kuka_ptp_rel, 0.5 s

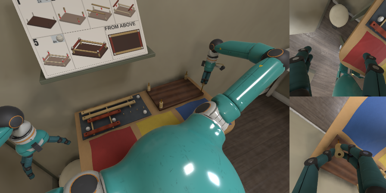R joints 73 128 -64 99 -61 75 52, 354 -580 125, 1 2 -100, -51 86 1, 10, tips 0 -13 145, 12 15 146, -12 13 146. L joints 104 114 -55 134 -61 94 -20, 332 330 184, 0 -1 -100, 34 -94 1, 126, tips 0 75 145, 12 -74 147, -12 -74 147. Torso joints 379. Base. Camera -74 147 719, 61 -38 -69, -55 -84 -3

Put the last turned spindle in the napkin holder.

R: PTP_REL {A1 -0.63, A2 -0.49, A3 -0.96, A4 0.62, A5 -0.33, A6 -1.90, A7 0.26}
R: GRIP(0.0)
